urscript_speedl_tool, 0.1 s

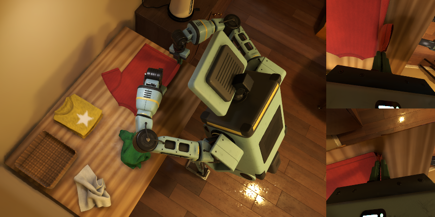R 235 1356 851, 16 98 -10, 83 -19 -52, 5. L 87 1283 580, 10 99 -6, 84 -12 -53, 3. Base. Camera 1412, 9 92 37, 100 -10 0

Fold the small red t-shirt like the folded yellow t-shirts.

speedl(in_tool([-0.002, -0.048, -0.011, -0.31, 0.00, 0.00]), a=5) # right
rq_move(240) # right
speedl(in_tool([-0.004, -0.158, -0.023, -0.18, 0.01, 0.01]), a=5) # left
rq_move(242) # left
set_base([0.000, 0.000, 0.00])
